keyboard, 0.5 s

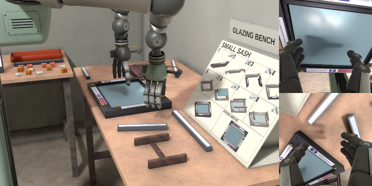R 65 462 1168, 4 99 10, -38 11 -92, 85, tips 0 -55 146, 23 47 147, 0 47 147, -23 48 147. L -78 466 1429, 3 100 -3, 34 -4 -94, 115, tips 0 67 145, 23 -64 147, 0 -65 147, -23 -65 147. Base. Camera 548, 0 35 94, 100 1 0

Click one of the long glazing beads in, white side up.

R> d77 f8 s81 k4 e38 j4 x36 thumb 0 13 -1 index 0 -17 0 middle 0 -17 -1 ring 0 -17 -1 L> x31 thumb 0 -9 0 index 0 17 0 middle 0 16 0 ring 0 17 0
